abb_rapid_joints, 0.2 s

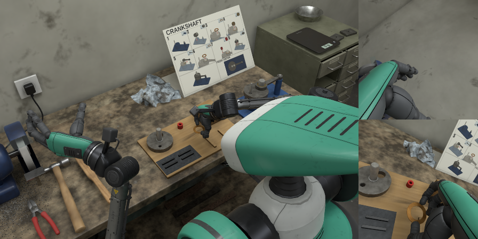R joints 81 54 -67 127 47 -92 89, 500 -142 90, 10 16 -98, 94 -35 4, 21, tips 16 21 107, 17 71 108, 7 44 67, -10 41 60, -21 38 55. L joints 43 33 3 140 -2 -78 117, 507 304 422, 94 -31 17, -29 -95 -11, 96, tips 15 12 123, 21 -106 124, 4 -106 125, -13 -107 122, -28 -104 102. Torso joints 217. Base. Camera -171 462 938, 60 -46 -66, -63 -77 -3
T_ROB_R: MoveAbsJ [81.0,54.0,-66.9,127.0,47.1,-92.2,88.8], vmax, fine, tool0;
T_ROB_R: g_MoveTo 21.0;
T_ROB_R: Set_thumb [16.5,21.4,106.8];
T_ROB_R: Set_index [16.7,71.1,107.5];
T_ROB_R: Set_middle [6.7,43.6,67.4];
T_ROB_R: Set_ring [-9.7,41.1,60.0];
T_ROB_R: Set_little [-20.6,38.4,54.8];
T_ROB_L: MoveAbsJ [42.9,33.5,2.9,140.1,-2.1,-78.4,116.7], vmax, fine, tool0;
T_ROB_L: g_MoveTo 96.0;
T_ROB_L: Set_thumb [15.0,12.0,123.1];
T_ROB_L: Set_index [21.1,-105.7,124.2];
T_ROB_L: Set_middle [4.0,-106.2,125.3];
T_ROB_L: Set_ring [-12.6,-106.9,121.5];
T_ROB_L: Set_little [-28.1,-104.4,102.2];
Set_torso [217.0];
Set_base [0.0,0.0,0.0];

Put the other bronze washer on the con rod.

T_ROB_R: MoveAbsJ [80.0,63.9,-63.4,128.4,51.3,-88.3,84.6], vmax, fine, tool0;
T_ROB_R: g_MoveTo 17.6;
T_ROB_R: Set_thumb [16.4,23.3,105.3];
T_ROB_R: Set_index [16.7,67.9,106.4];
T_ROB_R: Set_middle [6.6,43.7,67.3];
T_ROB_R: Set_ring [-9.8,41.2,59.7];
T_ROB_R: Set_little [-20.6,39.1,54.8];
T_ROB_L: MoveAbsJ [42.9,33.4,2.8,140.1,-2.2,-78.4,116.8], vmax, fine, tool0;
Set_base [0.1,0.2,0.0];
